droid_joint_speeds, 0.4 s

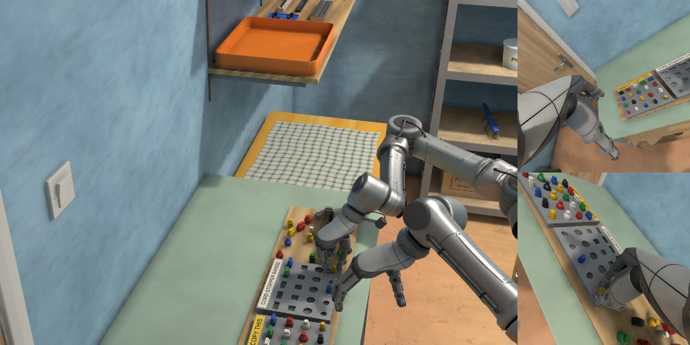R joints 76 67 -71 133 61 -71 71, 577 -151 43, -9 -1 -100, 95 29 -9, 3, tips 16 35 134, 18 61 136, 7 48 68, -11 46 60. L joints 105 82 -67 106 -89 85 -131, 549 246 279, 0 0 -100, -100 0 0, 104, tips 9 10 133, 25 -112 135, 6 -113 135, -11 -113 131. Torso joints 502. Base. Camera 751 1284 1164, 2 -86 -50, -100 -2 1

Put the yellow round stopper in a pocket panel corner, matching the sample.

[0.00, 0.00, 0.00, 0.00, 0.00, 0.00, 0.00, 0.94, -0.001, -0.005, 0.001, 0.000, 0.009, 0.001, 0.000, 0.000, 0.000, 0.000, 0.000, 0.000, 0.00, 0.00, 0.00, 0.00, 0.00, 0.00, 0.00, 0.00, 0.000, 0.000, 0.000, 0.000, 0.000, 0.000, 0.000, 0.000, 0.000, 0.000, 0.000, 0.000, 0.000, 0.000, 0.000, 0.000]
